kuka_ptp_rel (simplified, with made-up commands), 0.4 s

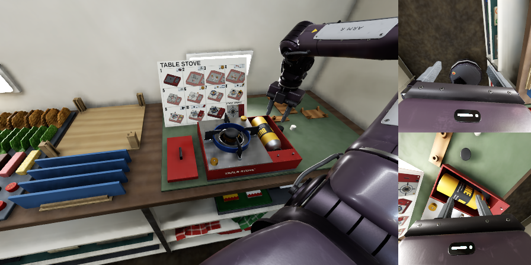R joints -2 125 -20 87 -70 36 -11, 358 -601 149, 0 1 -100, -99 -15 0, 52. L joints 8 130 -13 117 -68 34 -19, 354 447 163, 0 0 -100, 71 -71 0, 110. Torso joints 622. Base. Head -36 43. Camera 120 -49 539, 59 -43 -68, -59 -81 0

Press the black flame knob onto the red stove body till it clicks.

R: PTP_REL {A1 -17.55, A2 -4.31, A3 4.84, A4 -20.88, A5 2.98, A6 4.82, A7 4.69}
L: PTP_REL {A1 0.13, A2 0.01, A3 -0.09, A4 0.06, A5 -0.01, A6 0.00, A7 -0.02}
